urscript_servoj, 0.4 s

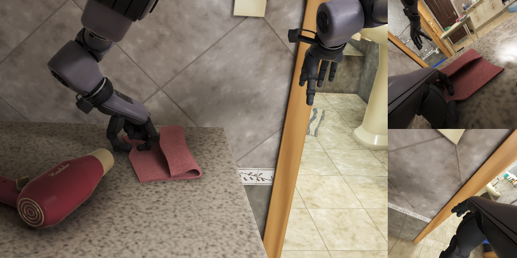R joints 38 -20 33 148 39 -153, 620 57 106, 0 0 -100, 100 0 0, 96, tips 15 -12 123, 26 105 124, 5 106 125, -16 106 122, -40 102 103. L joints 22 27 35 73 -69 -109, 412 417 -1, 3 -7 -100, -42 91 -7, 1, tips 16 -36 107, 22 -60 107, 5 -44 67, -11 -40 59, -27 -38 54. Torso joints 705. Camera -462 206 506, 89 9 -44, 14 -99 8
servoj([0.6690, -0.3443, 0.5798, 2.5786, 0.6845, -2.6788]) # right
rq_move(0) # right
set_thumb([0.015, -0.012, 0.123]) # right
set_index([0.026, 0.105, 0.124]) # right
set_middle([0.005, 0.106, 0.125]) # right
set_ring([-0.016, 0.106, 0.122]) # right
set_little([-0.040, 0.102, 0.103]) # right
servoj([0.3836, 0.4646, 0.6027, 1.2738, -1.2089, -1.9086]) # left
rq_move(251) # left
set_thumb([0.016, -0.036, 0.107]) # left
set_index([0.022, -0.060, 0.107]) # left
set_middle([0.005, -0.044, 0.067]) # left
set_ring([-0.011, -0.040, 0.059]) # left
set_little([-0.027, -0.038, 0.054]) # left
set_torso([0.705])

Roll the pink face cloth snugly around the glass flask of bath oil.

servoj([0.3923, 0.4631, 0.5858, 1.2724, -1.2067, -1.9182]) # left
rq_move(255) # left
set_thumb([0.016, -0.044, 0.105]) # left
set_index([0.021, -0.053, 0.106]) # left
set_middle([0.005, -0.045, 0.063]) # left
set_ring([-0.012, -0.042, 0.056]) # left
set_little([-0.027, -0.040, 0.051]) # left
